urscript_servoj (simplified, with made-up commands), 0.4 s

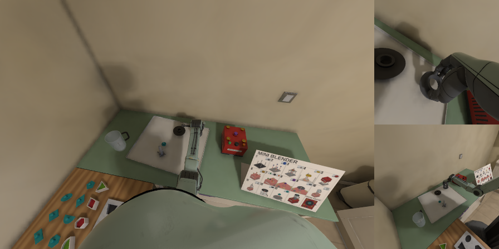R joints 37 25 74 -8 -63 12, 615 -413 66, 0 0 -100, 67 -75 0, 48, tips 20 23 148, 31 90 150, 8 90 150, -13 51 70. Torso joints 766. Base. Head -29 49. Camera 98 -38 893, 57 -31 -76, -48 -88 0
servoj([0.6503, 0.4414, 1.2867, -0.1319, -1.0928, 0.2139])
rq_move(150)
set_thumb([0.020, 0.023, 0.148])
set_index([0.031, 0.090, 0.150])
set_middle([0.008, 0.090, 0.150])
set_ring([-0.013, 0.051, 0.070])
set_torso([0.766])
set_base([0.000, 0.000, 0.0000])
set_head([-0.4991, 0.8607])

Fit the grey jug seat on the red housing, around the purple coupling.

servoj([0.7161, 0.4641, 1.4563, -0.0919, -1.2830, 0.1505])
rq_move(182)
set_thumb([0.022, 0.048, 0.143])
set_index([0.030, 0.078, 0.148])
set_middle([0.008, 0.078, 0.147])
set_ring([-0.013, 0.052, 0.068])
set_base([0.000, 0.000, -0.0002])
